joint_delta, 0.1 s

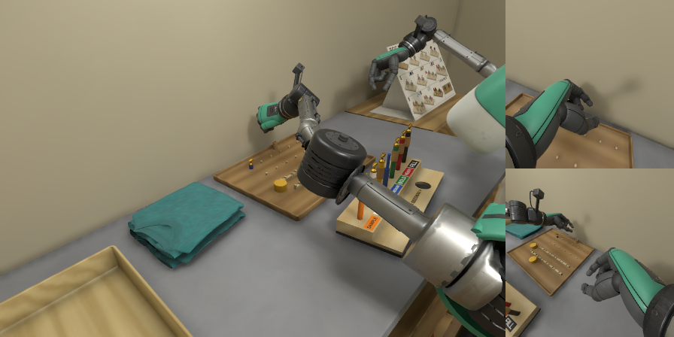R joints 130 63 -77 64 124 -87 2, 613 -346 193, -20 54 -82, 94 34 0, 8, tips 15 30 124, 15 64 125, 6 44 74, -10 40 66, -22 39 59. L joints 131 5 -104 55 67 -51 117, 817 -64 114, 44 -58 -68, -80 -60 0, 14, tips 15 -26 124, 15 -67 125, 6 -43 74, -10 -40 66, -22 -39 59. Torso joints 70. Base. Camera 117 637 489, 67 -57 -48, -68 -73 -7

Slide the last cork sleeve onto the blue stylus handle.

R500500500501500500501499t500500500i500499500m500500500r500500500l500500499 L483451496443477496534499t500499500i500500500m500500500r500500500l500500500 B500500500
